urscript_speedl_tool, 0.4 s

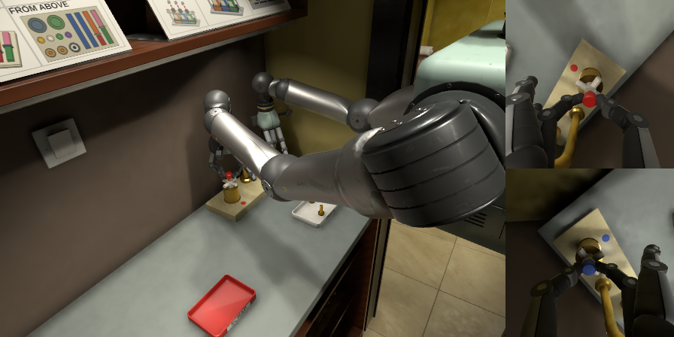R 11 543 1049, 2 100 1, 39 0 -92, 13, tips 0 -18 144, 23 86 142, 0 13 146, -23 87 141. L -127 534 868, 1 100 0, -99 1 13, 13, tips 0 17 143, 23 -83 143, 0 -14 145, -23 -83 143. Base. Camera 664, -5 51 86, 100 9 0

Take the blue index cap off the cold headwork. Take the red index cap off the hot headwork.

speedl(in_tool([0.001, 0.000, -0.020, 0.00, 0.00, 0.00]), a=5) # right
rq_move(255) # right
set_thumb([0.000, 0.000, 0.000]) # right
set_index([0.000, 0.000, 0.000]) # right
set_middle([0.000, 0.000, 0.000]) # right
set_ring([0.000, 0.000, 0.000]) # right
speedl(in_tool([0.000, 0.000, -0.022, 0.00, 0.00, 0.00]), a=5) # left
rq_move(255) # left
set_thumb([0.000, 0.000, 0.000]) # left
set_index([0.000, 0.000, 0.000]) # left
set_middle([0.000, 0.000, 0.000]) # left
set_ring([0.000, 0.000, 0.000]) # left
set_base([0.000, 0.000, 0.000])
